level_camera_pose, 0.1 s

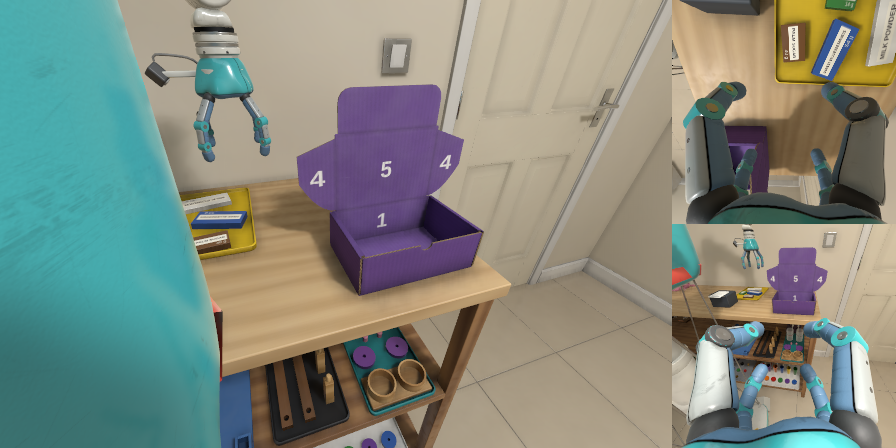R 324 134 -99, -45 15 88, 67 71 22, 60, tips 0 -37 123, 36 0 123, 0 36 123, -37 0 123. L -169 130 471, 0 100 0, -91 0 42, 102, tips 0 58 123, 58 0 123, 0 -57 123, -57 0 124. Base. Head 57 31. Camera 339, 0 52 85, 100 0 0
R581533225455515588567571522060t500500500i500500500m500500500r500500500 L458533368500600500409500542102t500500500i500500500m500500500r500500500 B500500500 E500500

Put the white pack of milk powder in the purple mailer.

L448539378499600500408499539102 E499500
